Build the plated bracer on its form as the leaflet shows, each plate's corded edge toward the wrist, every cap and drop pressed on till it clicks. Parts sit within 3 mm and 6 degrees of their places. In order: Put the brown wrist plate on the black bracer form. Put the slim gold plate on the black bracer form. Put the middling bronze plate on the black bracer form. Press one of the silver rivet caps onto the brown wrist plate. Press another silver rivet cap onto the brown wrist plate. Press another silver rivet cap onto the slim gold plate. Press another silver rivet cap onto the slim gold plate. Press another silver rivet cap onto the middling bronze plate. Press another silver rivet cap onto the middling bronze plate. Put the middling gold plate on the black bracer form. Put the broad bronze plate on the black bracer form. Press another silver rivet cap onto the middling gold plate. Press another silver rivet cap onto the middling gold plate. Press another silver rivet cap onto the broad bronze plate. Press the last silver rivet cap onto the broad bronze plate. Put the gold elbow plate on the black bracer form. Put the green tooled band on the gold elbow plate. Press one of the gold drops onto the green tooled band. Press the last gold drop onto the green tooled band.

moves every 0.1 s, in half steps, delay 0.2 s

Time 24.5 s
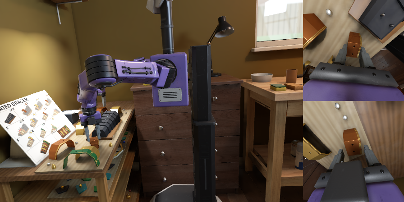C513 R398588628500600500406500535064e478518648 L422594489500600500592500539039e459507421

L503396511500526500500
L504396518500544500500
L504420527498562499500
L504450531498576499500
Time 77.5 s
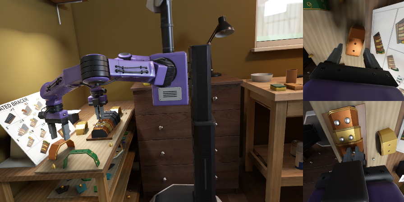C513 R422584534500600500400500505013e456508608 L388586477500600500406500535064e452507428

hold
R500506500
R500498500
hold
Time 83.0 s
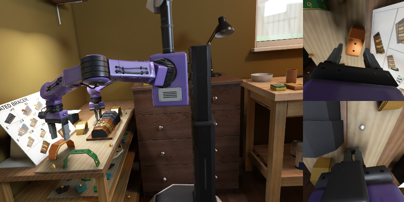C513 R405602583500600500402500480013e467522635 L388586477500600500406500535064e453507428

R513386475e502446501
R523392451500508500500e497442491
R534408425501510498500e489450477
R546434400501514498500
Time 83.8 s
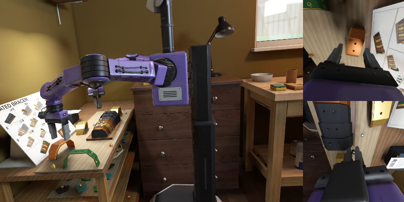C513 R413576565500600500401500488013e464507629 L388586477500600500406500535064e452507428

R560502370498520499500
R554506383498518499500
R546508401498514499500e479490432
R532514430500510500500e485500451
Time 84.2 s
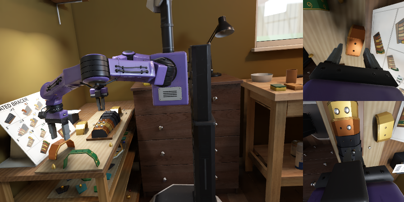C513 R423575545500600500400500499013e459503617 L388586477500600500406500535064e452507428

R520520460
R508522482
R503522492
R501516498
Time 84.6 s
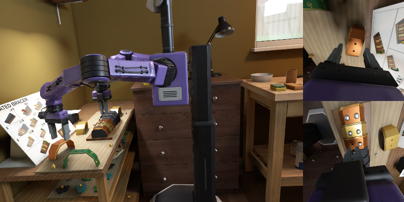C513 R428578534500600501400500505013e457503610 L388586477500600500406500535064e452507428

R500510500
R500506500
hold
hold
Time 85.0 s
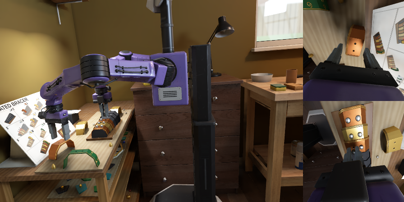C513 R428580533500600500400500505013e457504609 L388586477500600500406500535064e452507428

hold
R502508501
R502516501498502499500
R502522501
R499522502
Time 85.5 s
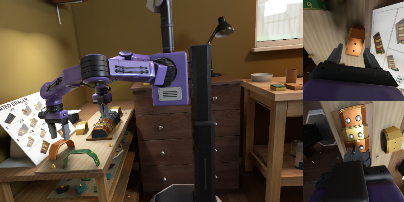C513 R429581533500600500400500505013e457505609 L388586477500600500406500535064e452507428

R499524502
R500524500
R500520500e497516501
hold
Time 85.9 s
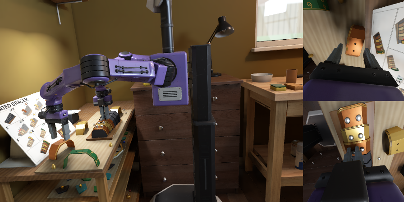C513 R429585534500600500400500506013e457507609 L388586477500600500406500535064e452507428

R502506501
R502498501
hold
hold
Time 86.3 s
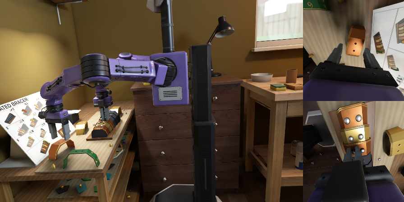C513 R429585533500600500400500506013e456508610 L389586477500600500406500535064e452507428

hold
R502498501502500501510
R502498501500500500505
hold
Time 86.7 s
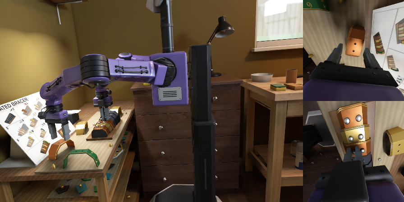C513 R429585533500600500400500506013e456507610 L388586477500600500406500535064e452507428

R498498499500500500500
R500498500
R500492500
R499482502
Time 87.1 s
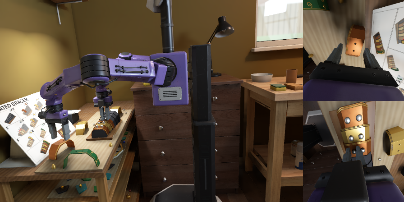C513 R429585533500600500400500506018e456507609 L388586477500600500406500535064e452507428

R491462503500498500500
R479446506500498500515e505480504
R451450513500494500500e502492501
R423468523500490500525e497508495
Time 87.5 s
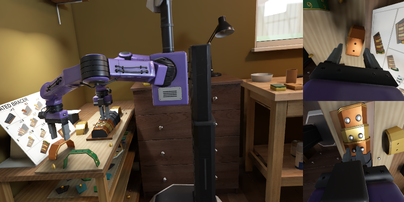C513 R428582534500600500400500505018e457505610 L388586477500600500406500535064e452507428

R394492532500488500500e491526484
R376512537500486500516e486540472
R367524538500484500500e486548461
R369530538500484500500e487550451
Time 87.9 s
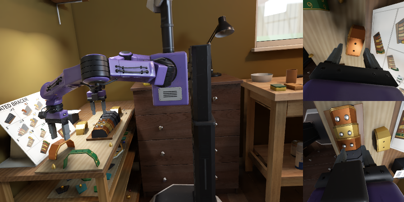C513 R416577537500600500400500500062e456507608 L388586477500600500406500535064e452507428

R387532534499486502500e487548449
R413534526501490503500e492544453
R446534518
R472532509
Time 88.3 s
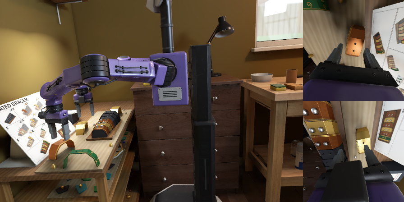C513 R396581542501600500400501492065e454515600 L388586477500600500406500535064e452507428

R488526504
R496518501
R497510501499500502500
hold
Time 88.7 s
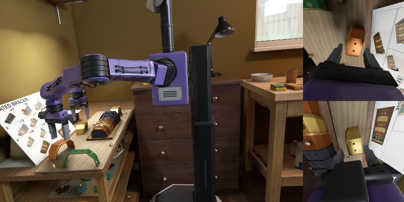C513 R391586544500600500400501490065e454519597 L388586477500600500406500535064e452507428

hold
hold
R500512500
R498524499
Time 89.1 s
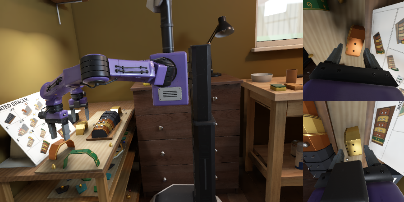C513 R390587544500600500400500490065e454519597 L388586477500600500406500535064e452507428

R498528499500498500500
R499524497
hold
R500508500500500500473
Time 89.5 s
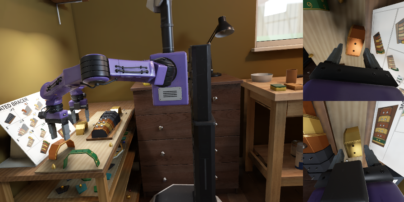C513 R390590544500600500401500490065e454521596 L388586477500600500406500535064e452507428

hold
hold
hold
hold
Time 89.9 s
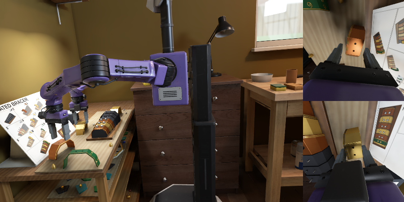C513 R390591544500600500401500489046e454521596 L388586477500600500406500535064e452507428

R500502500500500500494
hold
hold
hold
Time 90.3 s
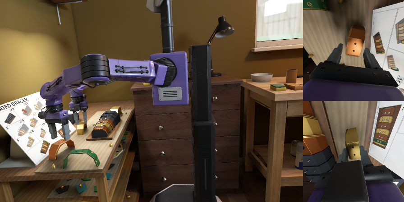C513 R390591544500600500401500489038e454521596 L388586477500600500406500535064e452507428

R500502500500500500490
hold
R502496501500500500503
hold
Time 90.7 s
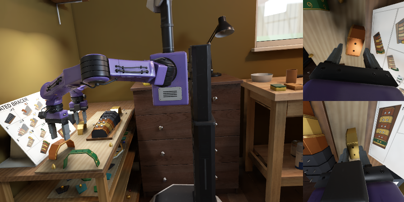C513 R390591544500600500401500489033e454521596 L388586477500600500406500535064e452507428

hold
hold
R502492501
R502484501500504500500
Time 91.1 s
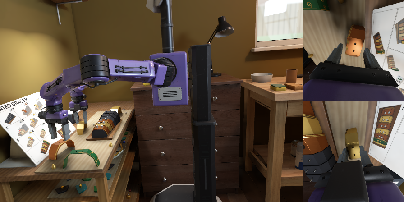C513 R390591544500600500401500489039e454521597 L388586477500600500406500535064e452507428

R511462499500514500500
R521440501500528500500
R534418501500548500500
R546408501500564500500e513426542
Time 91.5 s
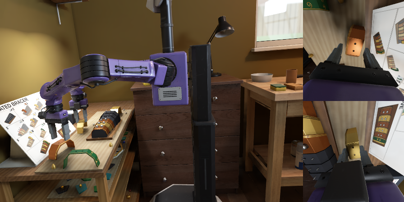C513 R391586544500600500400500496039e454517598 L388586477500600500406500535064e452507428

R554406501500576500500e516422541
R561412501501582498500e521422539
R563428502499586497500e523424533
R563446500499586497500e525430527
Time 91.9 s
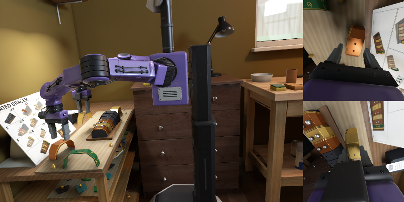C513 R399572544499600500405499533039e456505605 L388586477500600500406500535064e452507428

R563466500499586497500e526436523
R563480500501586498500e525444519
R563488502501588498500e526446517
R563492500501588498500e525448513
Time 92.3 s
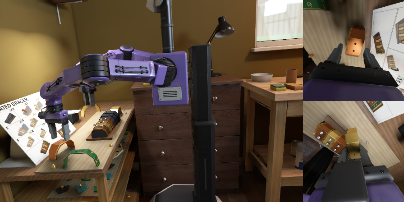C513 R409565544499600500431500572039e460494609 L388586477500600500406500535064e452507428

R563500502499586497500
R561510501499584497500
R556534502500578500500
R549556499500568500500e508484494
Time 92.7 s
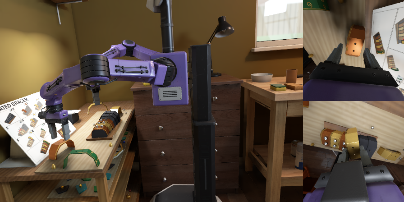C513 R419564544500600500472500596039e464486611 L388586477500600500406500535064e452507428

R536572499500548500500
R521574501500530500500
R512564502
R506548502
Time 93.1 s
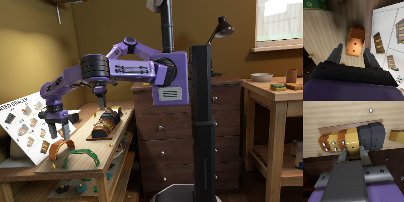C513 R425574544499600500503500600039e465485610 L388586477500600500406500535064e452507428

R503530499498502499500
R500518500
R500508500
R500502500500500500500
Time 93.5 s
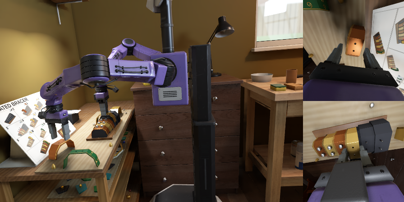C513 R426581544500600500505500600039e463487609 L388586477500600500406500535064e452507428

R500500500
hold
hold
Re503488491
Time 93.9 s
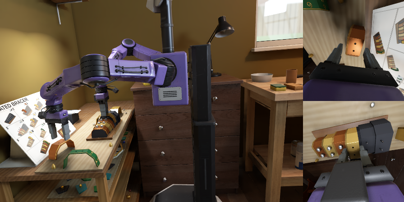C513 R426581544500600500505500600039e463487609 L388586477500600500406500535064e452507428

Re513462466
Re524438441
Re530430422
R500498500e536432413
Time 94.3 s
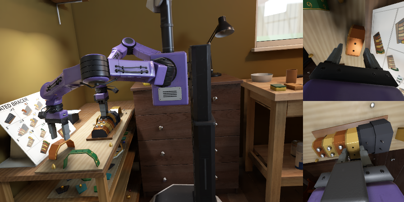C513 R426581544500600500505500600039e465482605 L388586477500600500406500535064e452507428

Re539440410
Re539450410
Re531468432
hold
